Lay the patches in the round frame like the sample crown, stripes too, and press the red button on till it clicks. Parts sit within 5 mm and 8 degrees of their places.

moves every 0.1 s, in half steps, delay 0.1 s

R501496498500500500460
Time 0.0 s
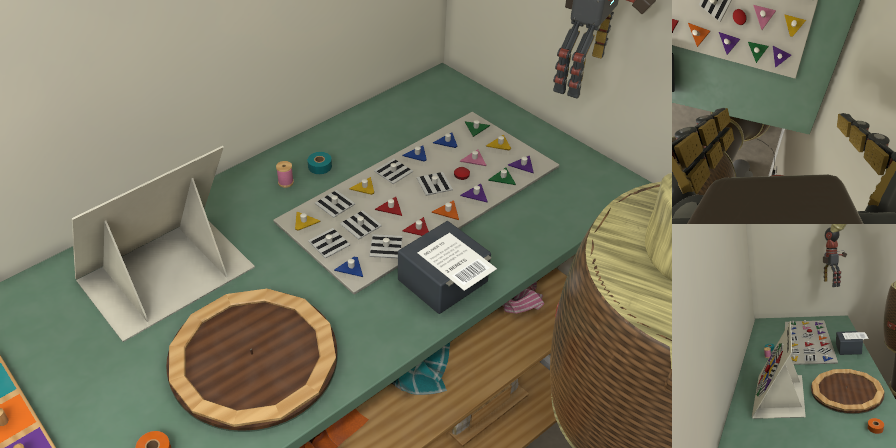C543 R598701564500600500557500582132e604554495

R493496496500496500460
R481496497500488500460
R451496496496474499500
R418496497493456498500
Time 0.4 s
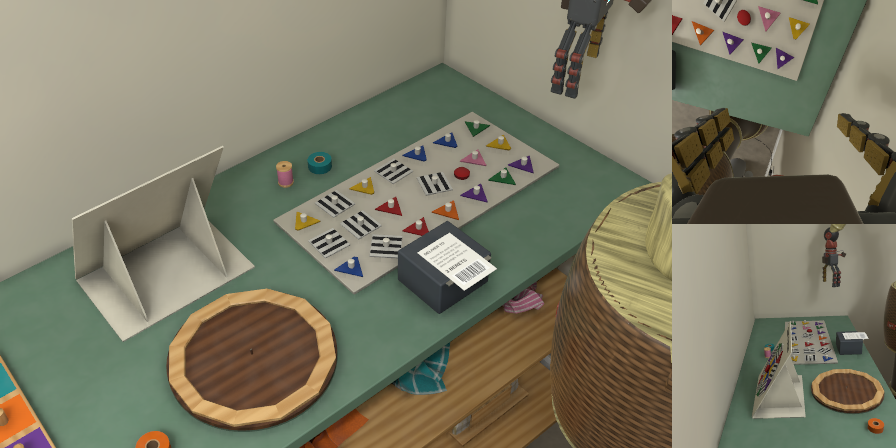C543 R591701564501600498545502589128e602554495

R387496497491440496460
R368496495489428497460
R362498495485424500460
R362498495486424504460
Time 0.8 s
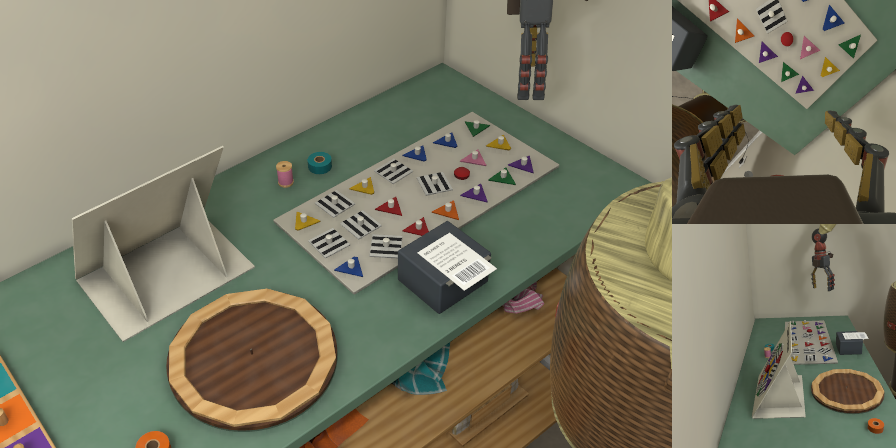C543 R563701564507599491495510599094e588558499

R362498495485426506460
R362496495483424507460
R363496497483424507460
R361496497484424508460
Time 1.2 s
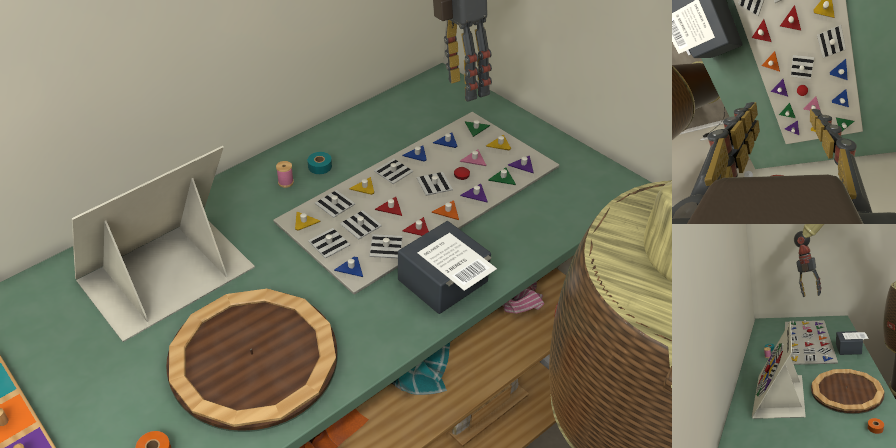C543 R534701564511598483443520580057e572567504

R360496495482426511462
R360498495481426513500
R362498495479426514500
R363498497479428514500
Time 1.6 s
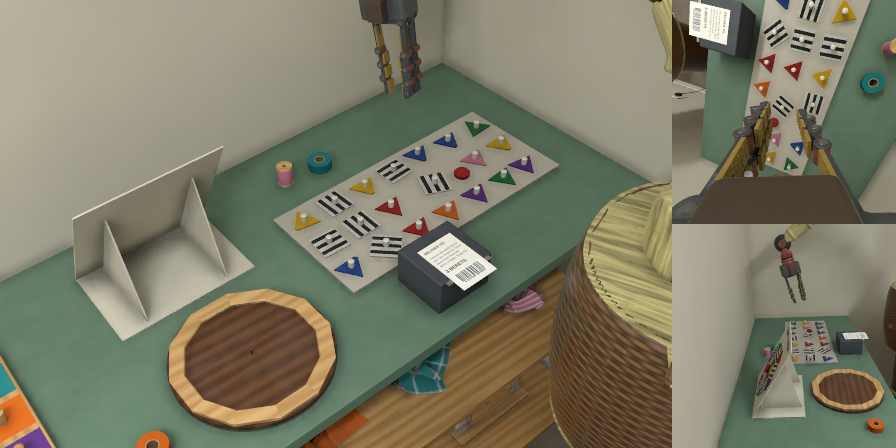C543 R508701563515596477412524542026e554580508

R368498495479432516500
R381500496481438515500
R412502496485452514500
R445504496490470511500
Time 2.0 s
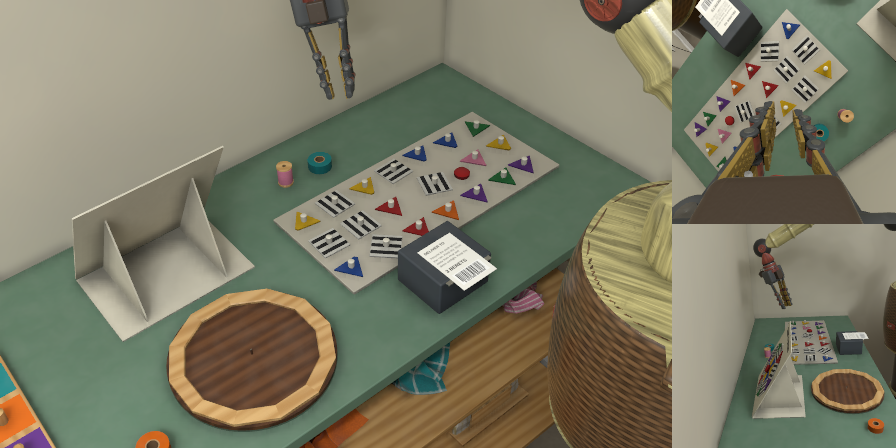C543 R483701563518594471402518497024e540599511

R477502498495486505500
hold
hold
hold
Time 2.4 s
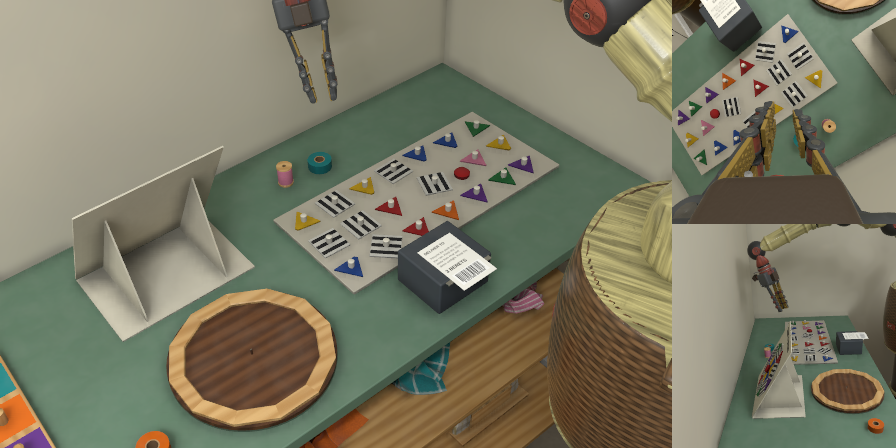C543 R480702563519593470402516490024e538603512

hold
hold
R501496498
R503494497
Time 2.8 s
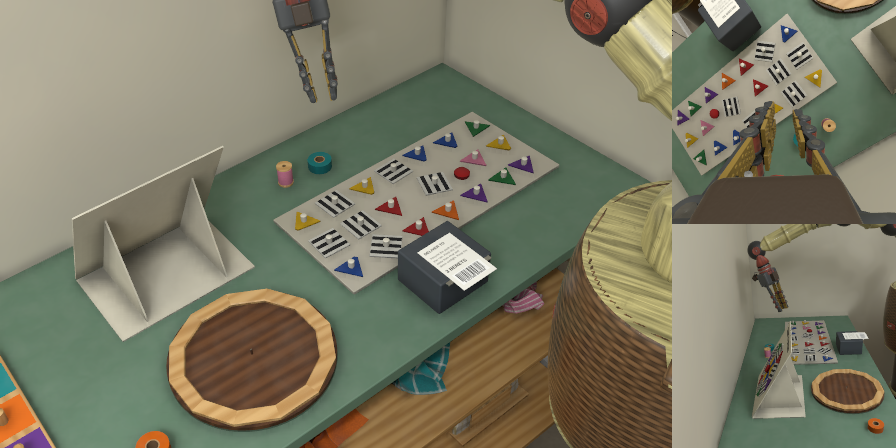C543 R480702563518593470402516490024e538603512

R503492495
hold
hold
hold
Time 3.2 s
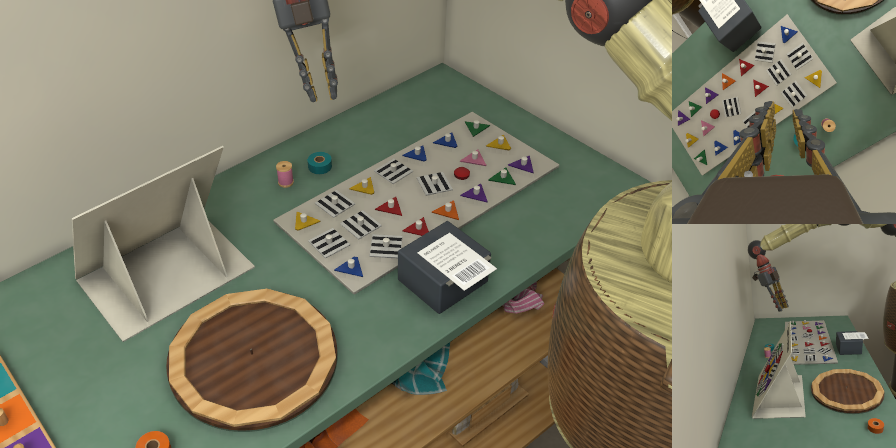C543 R480701563518594470402516490024e538602512

R507506496502504501500
R514520490506512500500
R530540482512524497500
R542556472517536495500
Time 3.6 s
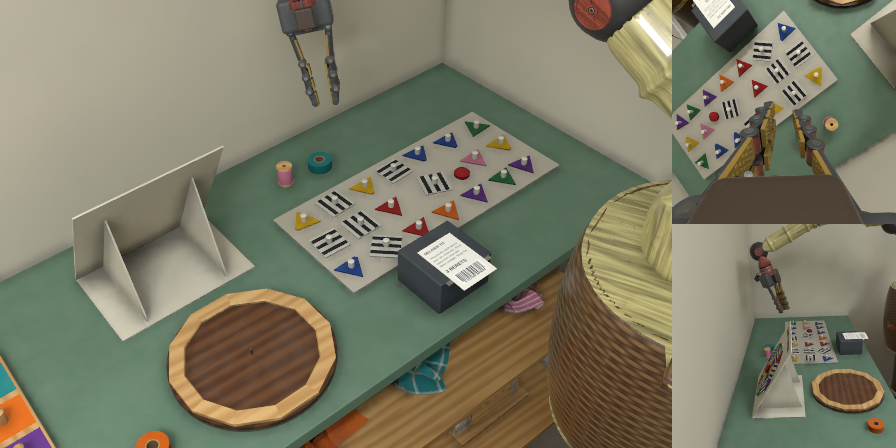C543 R482706561516595472401517499024e539598511

R553566465522546496500
R557568464524552498500
R559568464523554500500
R558568462523554500500
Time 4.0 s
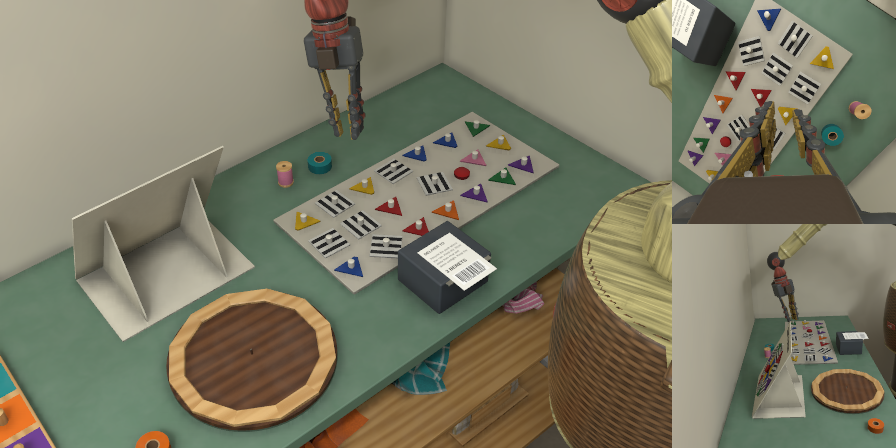C543 R494721554510598483408515537024e545589506

R556570462521554501500
R556570462519554503500
R553568467518550506500
R546562471516544506500
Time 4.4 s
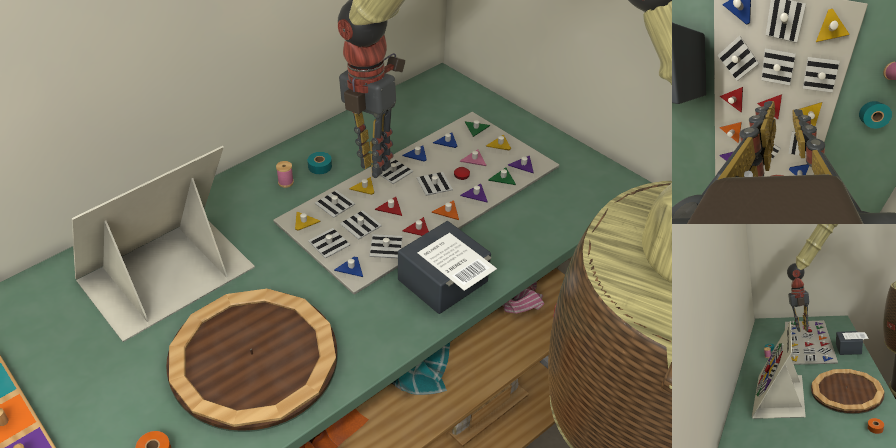C543 R506739547502600496432504573024e549586503

R532546479511532503500
R519528487507518502500
R509510494
R503500497500502500500
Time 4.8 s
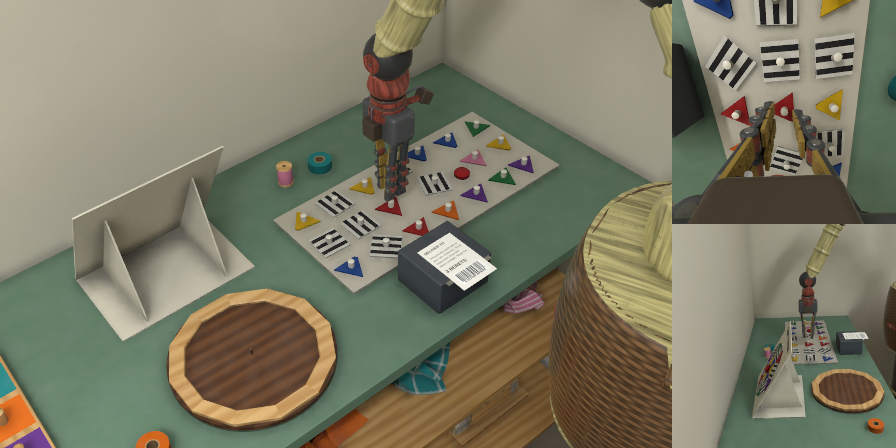C543 R510745544500600500441500581024e549587503

hold
R501496498500500500500
hold
R501498498
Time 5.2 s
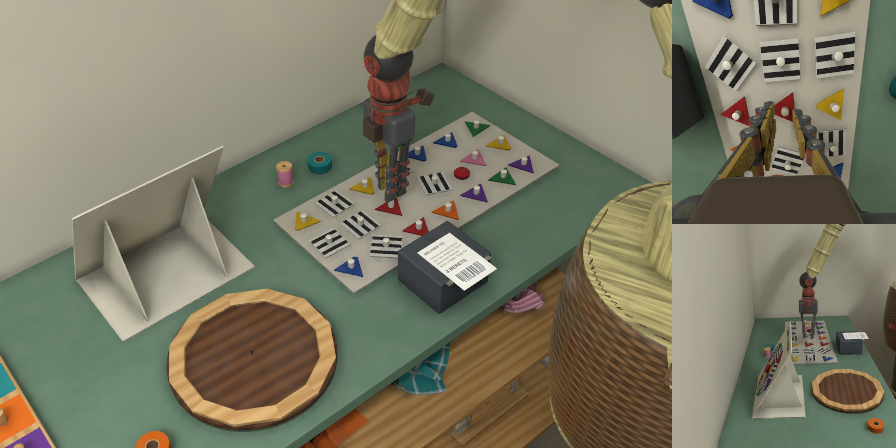C543 R510745544500600500441500581024e549587503

R502510499
R501522502
R500534500
R500536500500500500483
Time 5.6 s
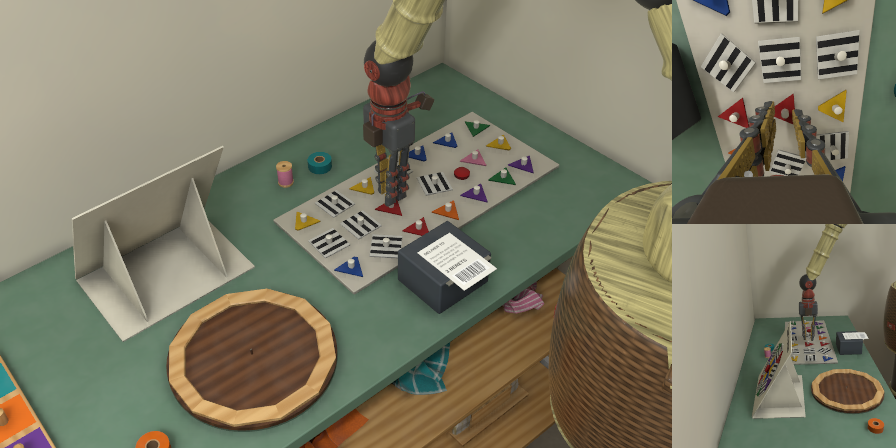C543 R509749545500600500441501581024e548591504

R501526498
R501510498
hold
R503498497
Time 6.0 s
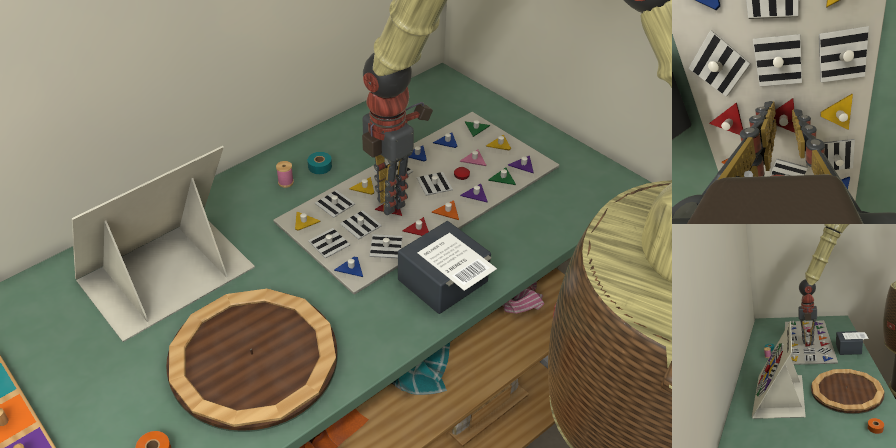C543 R509753545500600500441501581015e547594505

hold
R502498499
hold
hold
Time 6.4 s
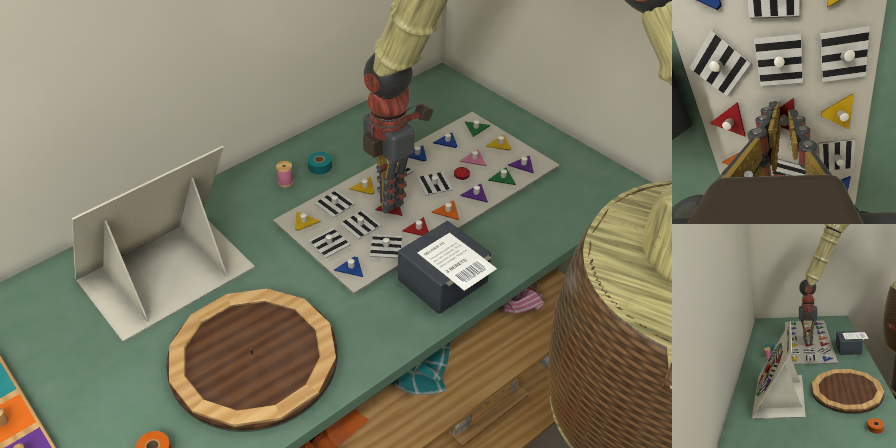C543 R509753545500600500441501581011e547594505

R502486499500500500504
R499472498
R491458490501502502500
R481452476500506500500
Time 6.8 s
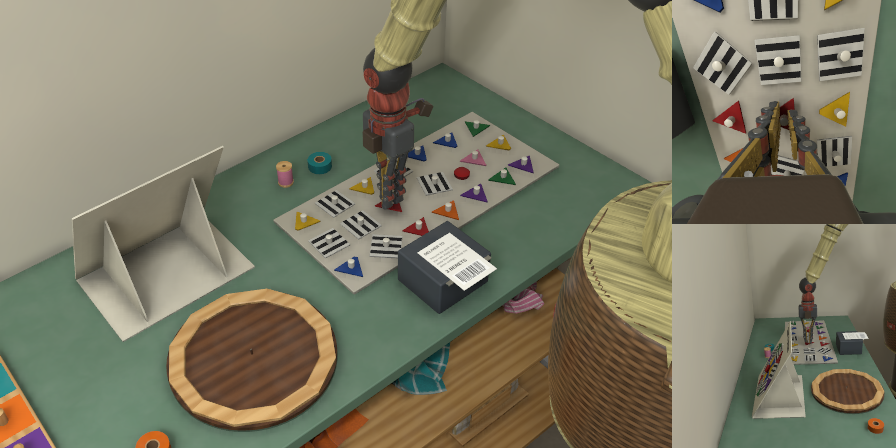C543 R508748544500600500442500582011e548591503

R456456452500512500500
R432466429500516500500
R412480407499520498500
R401490400500522500500
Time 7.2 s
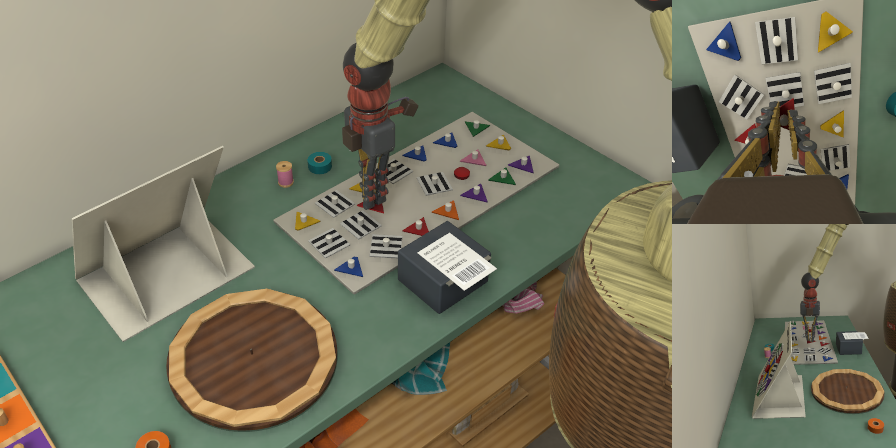C543 R493742528501600500453500588011e541586493

R398496396500524500500
R400498396499524502500
R400498396499524502500
R401500398499524502500
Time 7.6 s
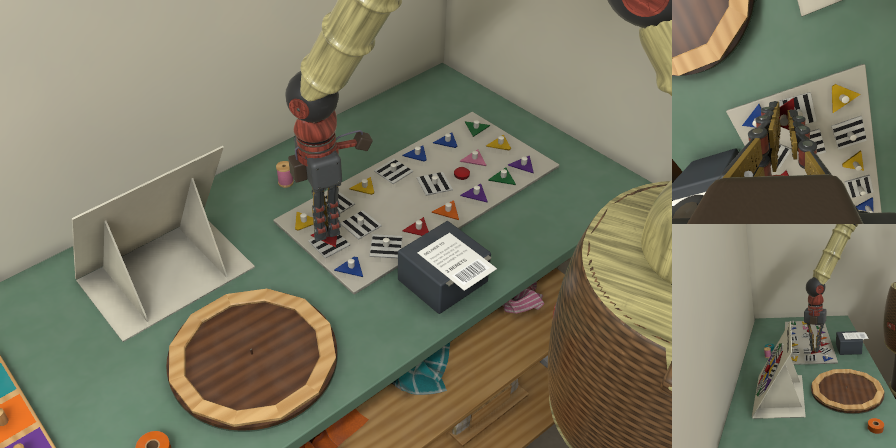C543 R474742509501600501467499594011e530588479

R401504398499526502500
R401510400499526502500
R410516408499522502500
R421516419499518502500
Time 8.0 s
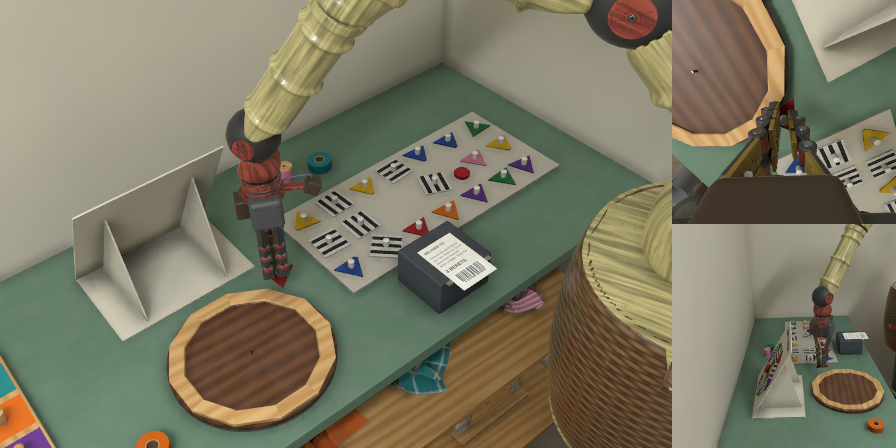C543 R451745486501600501485499599011e519596467

R446512444499514502500
R471506468499508502500
R489500488
hold
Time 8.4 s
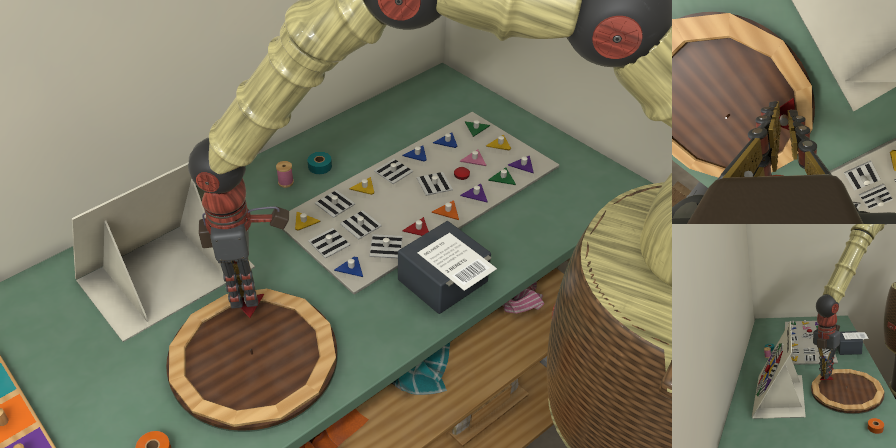C543 R445747479500600501491499600011e515600462

hold
hold
R502498499
hold
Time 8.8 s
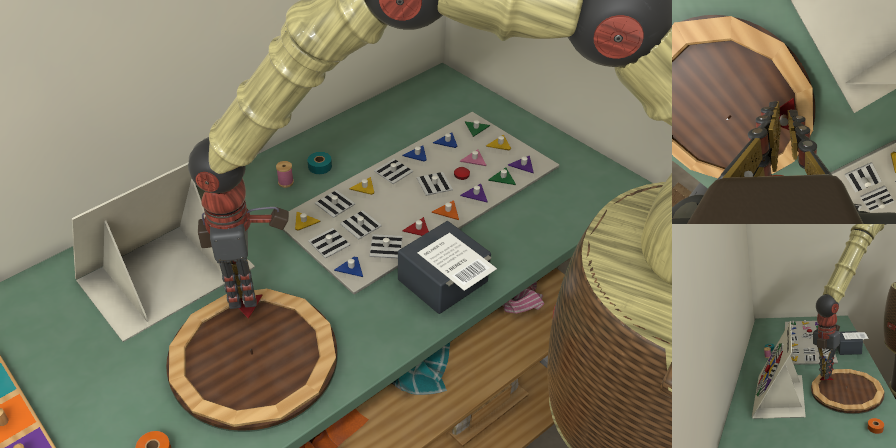C543 R445747479500600500491500600011e515600462

R502502501
R502512501500502500500
R502518501
R502520499
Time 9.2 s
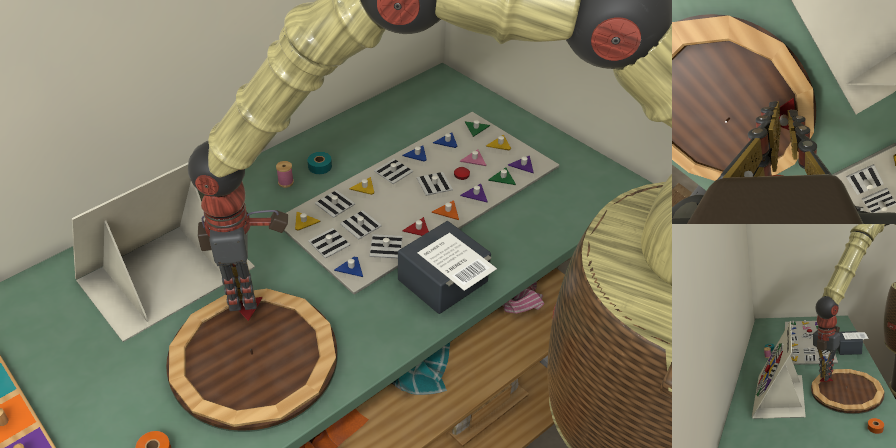C543 R444750480501600500491500600011e514603462

R502514501
R502506501
R501498504501500502513
hold
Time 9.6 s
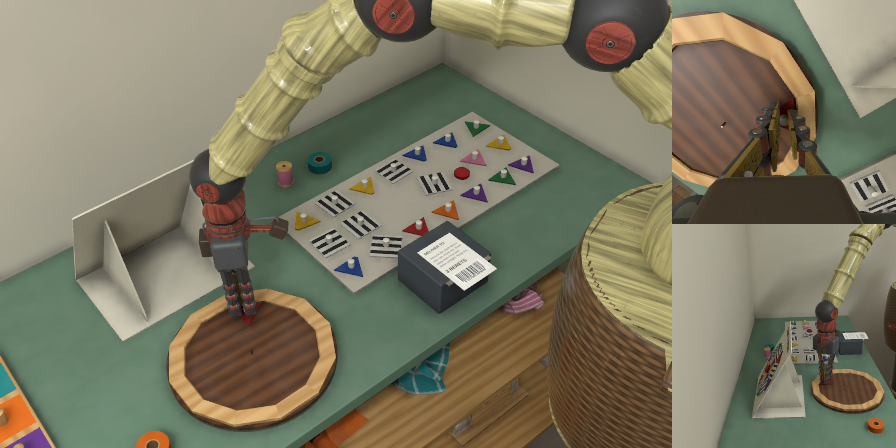C543 R444752480500600501491499600011e513604462

R502498501
hold
hold
hold
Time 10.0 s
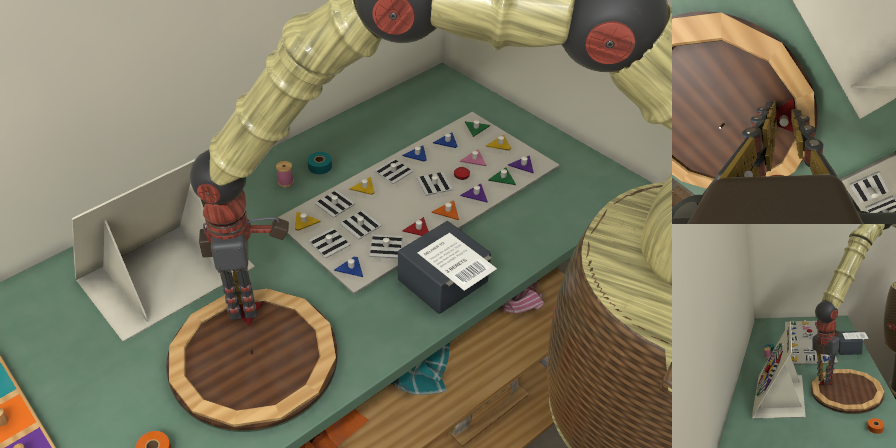C543 R444752480500600501491499600024e513605462

hold
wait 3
R503496503
hold
R504494501
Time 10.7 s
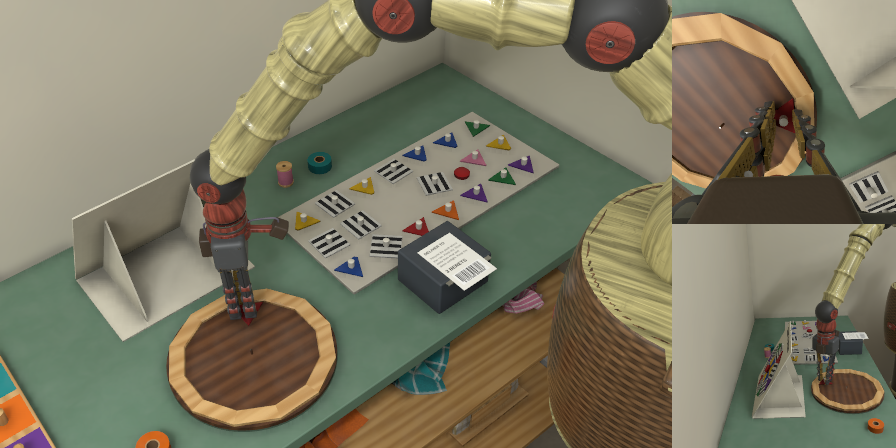C543 R444752480500600501491499600024e513604463

hold
hold
R502486499
R502474501
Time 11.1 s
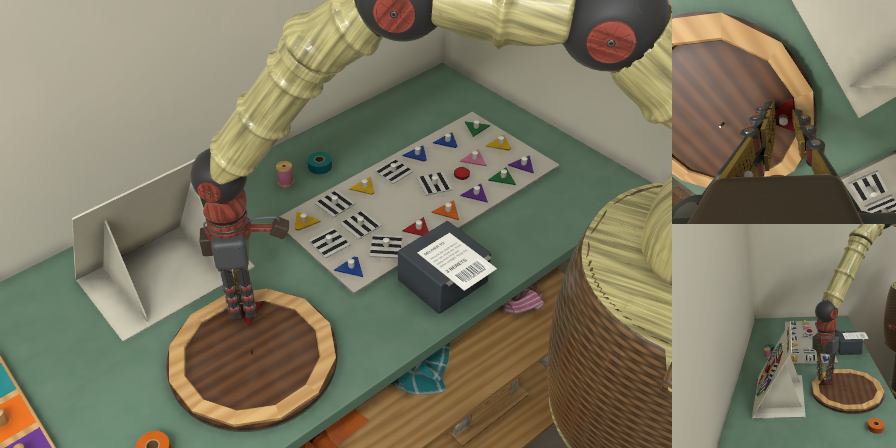C543 R444751480500600501491499600024e513604462

R509460510
R522458521
R541458545
R559468567
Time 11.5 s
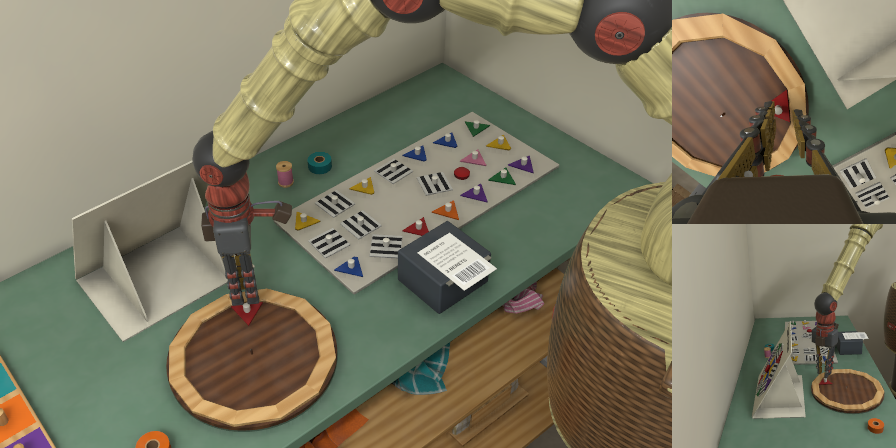C543 R448744485500600501491499600024e517597465

R575480588
R583494596
R586504597
R583510596499500498500
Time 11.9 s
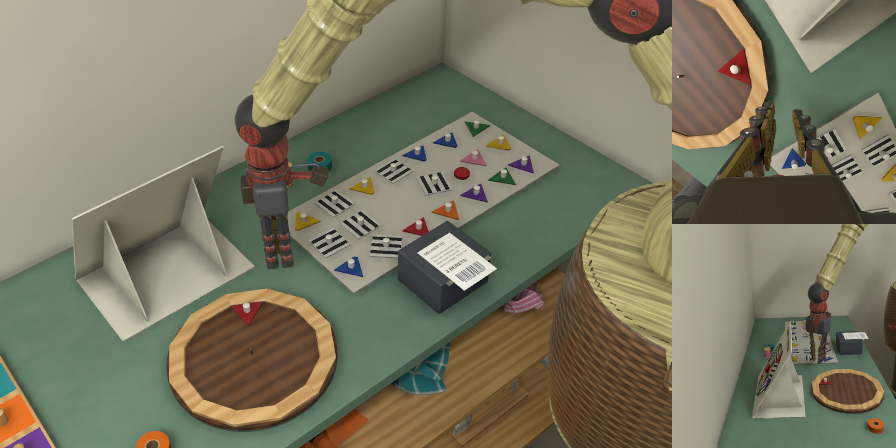C543 R466743507500600500491500600024e526591476

R577516589
R568516577
R549512553
R531506531
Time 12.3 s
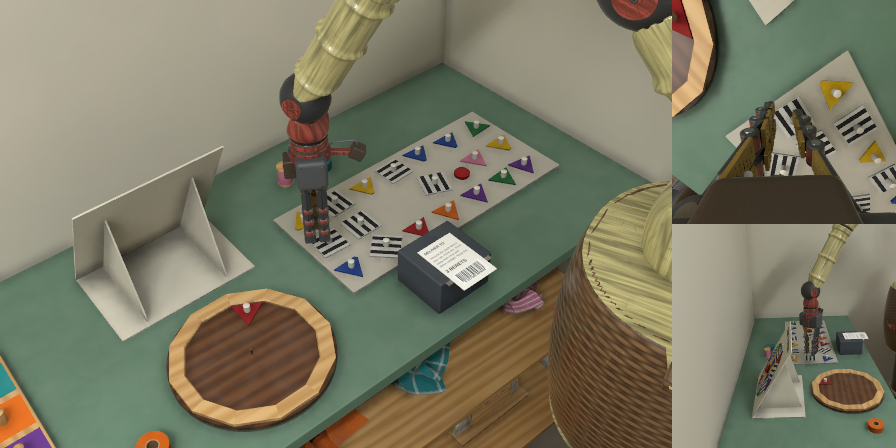C543 R478746520500600499491501600024e531592487

R514502513
hold
hold
hold
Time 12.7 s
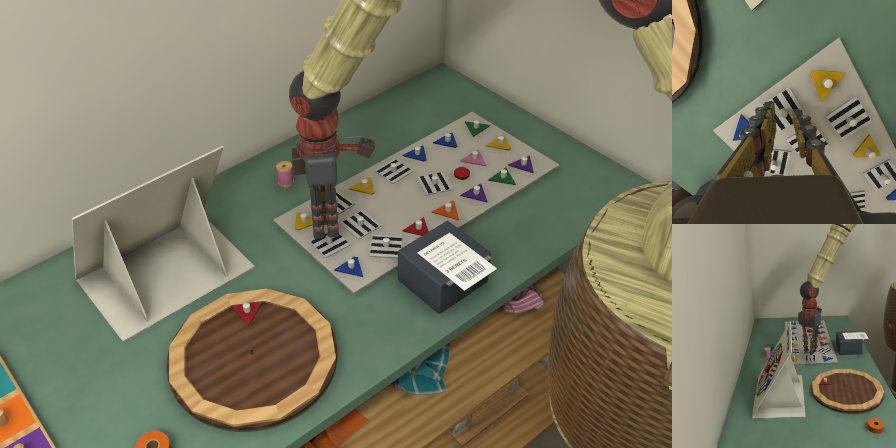C543 R479747522501600500491500600024e532593488

R502506499
R502516499
R502524499
R502526499501500502483
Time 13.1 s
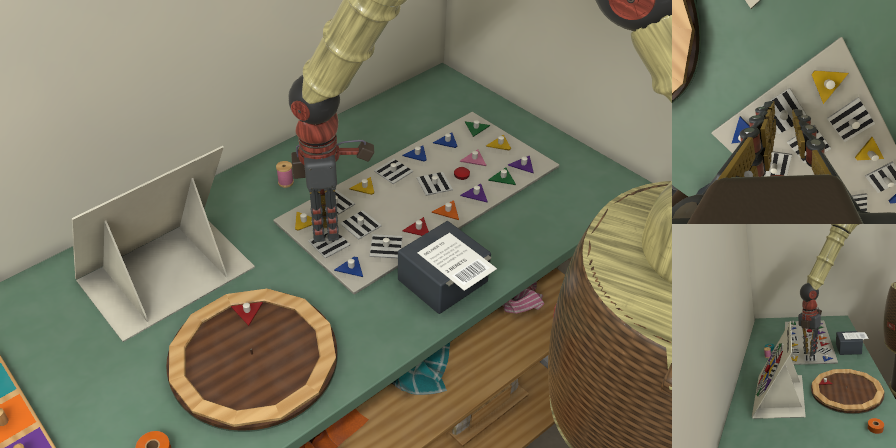C543 R479750522501600500491500600024e531596489

R502518499
R504508501
R502498501
hold
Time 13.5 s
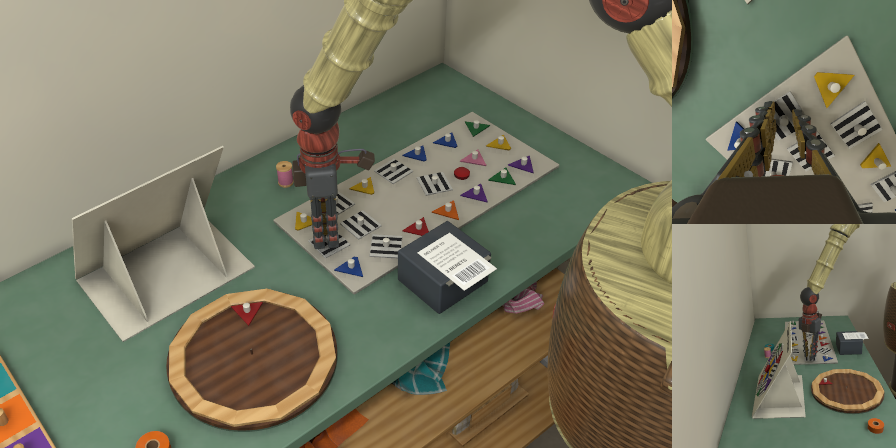C543 R479753522500600500491500600021e530598489

hold
hold
hold
hold
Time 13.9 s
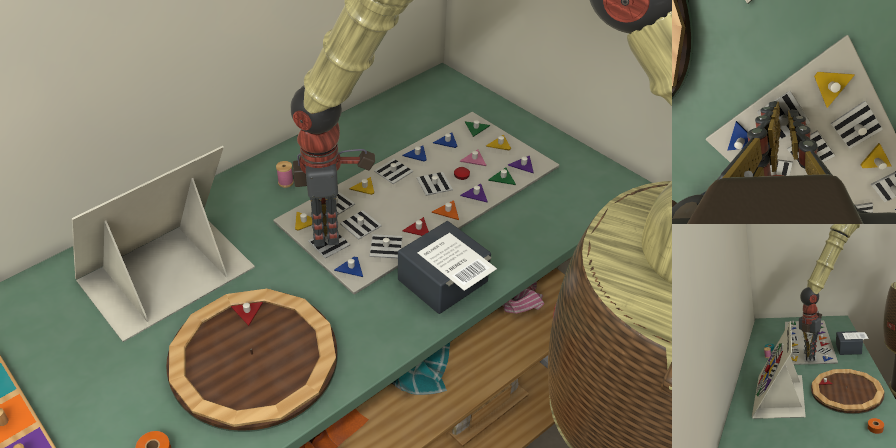C543 R479753522500600500491500600011e530598489

R502484501
R500472500500500500504
R494458491
R488454478
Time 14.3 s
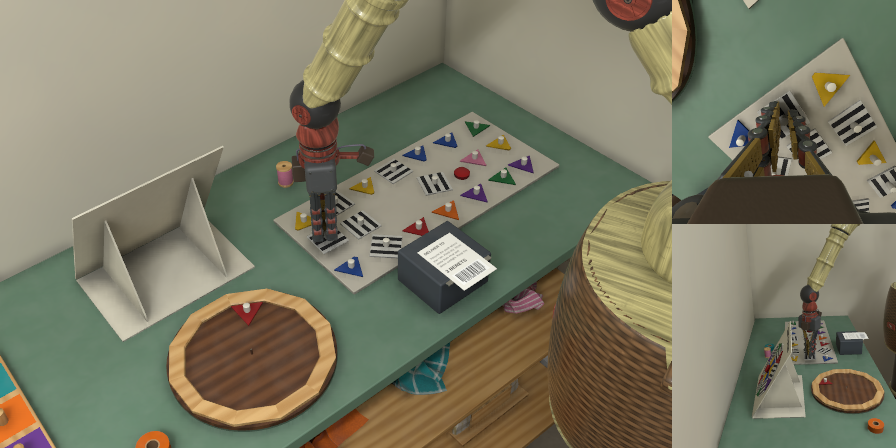C543 R478747521500600500491500600011e531594488

R466456457
R448466435499498498500
R431480417499496498500
R422490409498496501500
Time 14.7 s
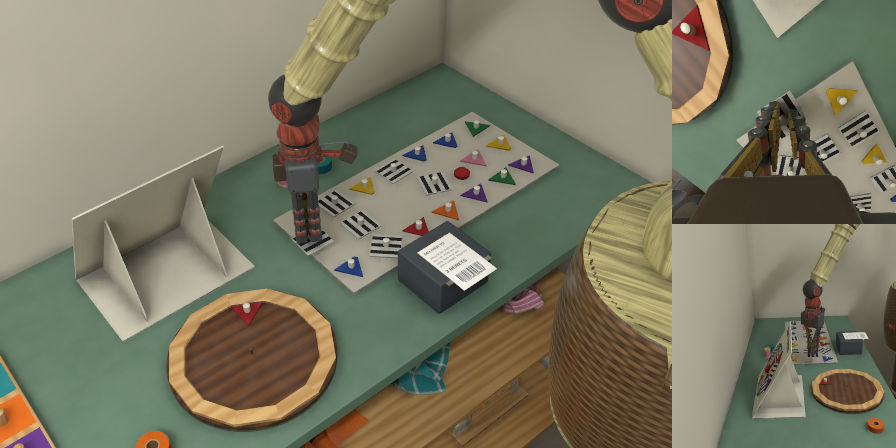C543 R468742509501600501490499600011e527591479

R419498405
R422498407499498502500
R422504407499496502500
R424508406
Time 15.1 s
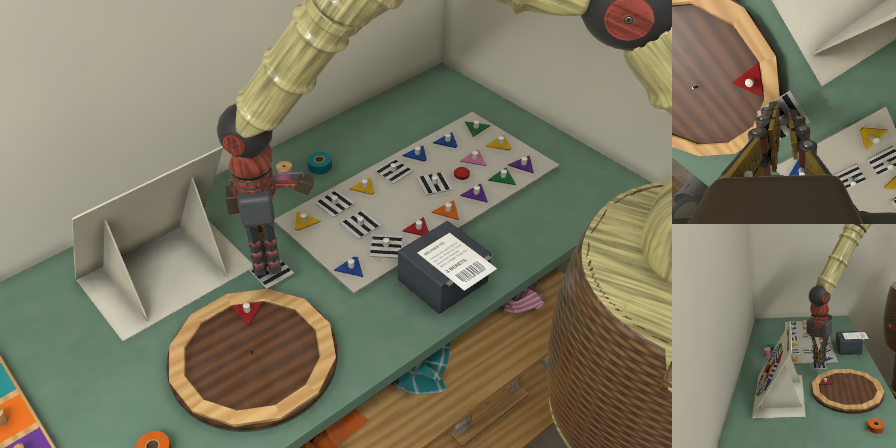C543 R451742489501600501488500599011e519596467

R430516413
R437516426499498502500
R456512450
R478506471499498502500
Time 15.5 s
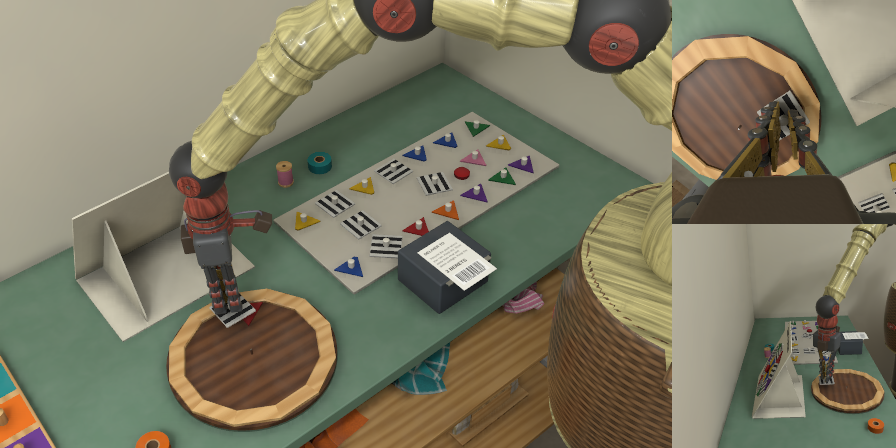C543 R436747473501600500487500599011e512604458

R495500489
hold
R502496501500500500500
hold
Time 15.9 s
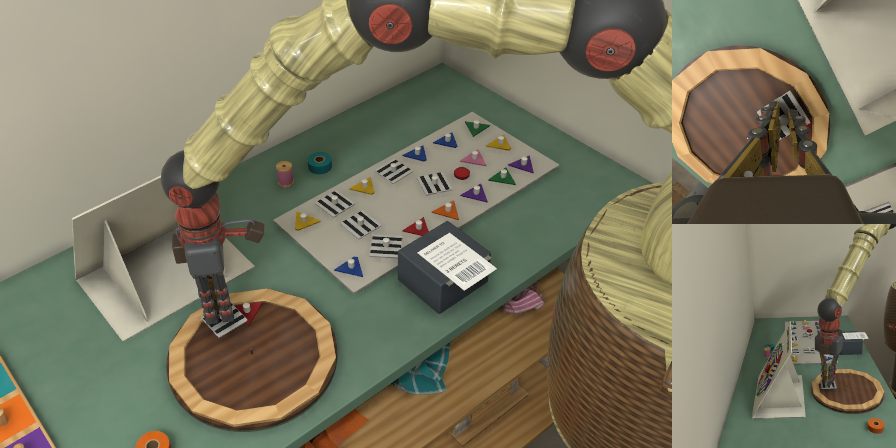C543 R436747472500600500486500599011e511604457

hold
R502508499
R502516501
R502522501
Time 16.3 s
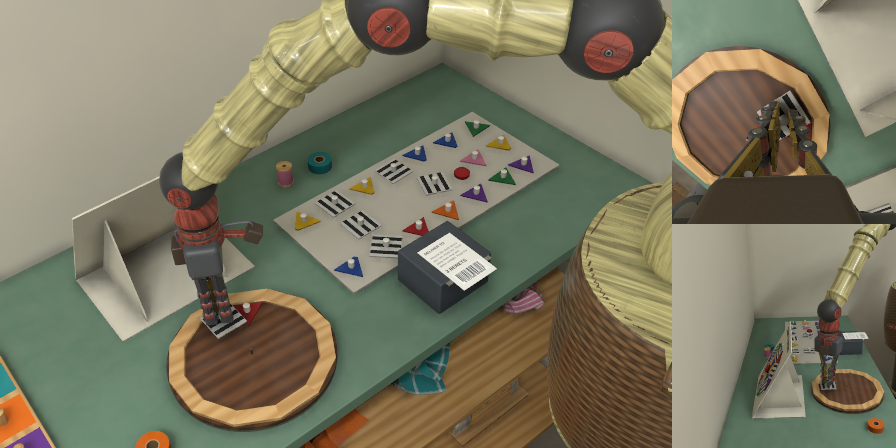C543 R436749472501600500486500599011e510606457

R502516501
R503510505
R503502510501500502513
hold
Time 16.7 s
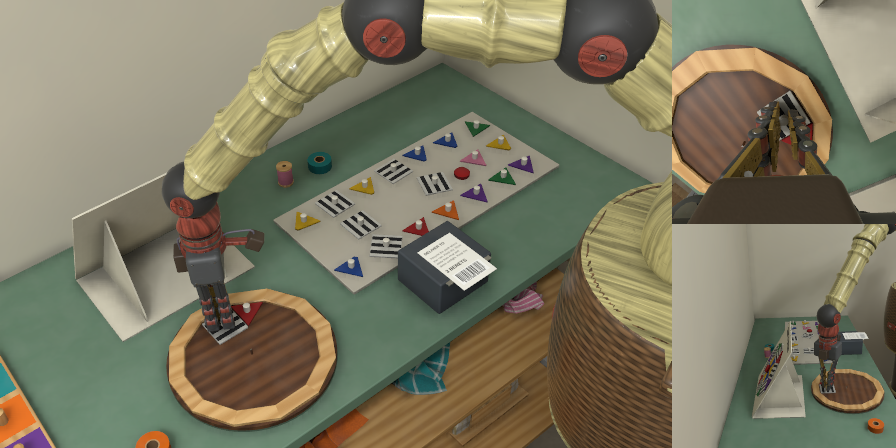C543 R435752473500600500486500599011e510609458

R503498503500500500500
hold
hold
hold
